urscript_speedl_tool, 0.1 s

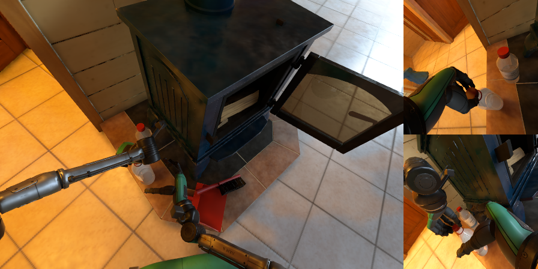R -101 614 181, -85 35 39, 42 1 91, 96, tips 15 -12 123, 21 106 124, 4 106 125, -13 107 122, -28 104 102. L -196 654 259, 2 100 1, 93 -1 -37, 25, tips 16 -25 124, 21 -63 126, 4 -65 125, -12 -58 122, -28 -60 109. Camera 978, 7 87 49, 100 -8 0

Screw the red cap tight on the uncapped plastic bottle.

speedl(in_tool([0.000, 0.000, 0.000, 0.00, 0.00, 0.00]), a=5) # right
rq_move(0) # right
set_thumb([0.000, 0.000, 0.000]) # right
set_index([0.000, 0.000, 0.000]) # right
set_middle([0.000, 0.000, 0.000]) # right
set_ring([0.000, 0.000, 0.000]) # right
set_little([0.000, 0.000, 0.000]) # right
speedl(in_tool([0.000, 0.000, 0.000, -0.01, -0.01, 0.61]), a=5) # left
rq_move(230) # left
set_thumb([0.000, 0.000, 0.000]) # left
set_index([0.000, 0.000, 0.000]) # left
set_middle([0.000, 0.000, 0.000]) # left
set_ring([0.000, 0.000, 0.000]) # left
set_little([0.000, 0.000, 0.000]) # left
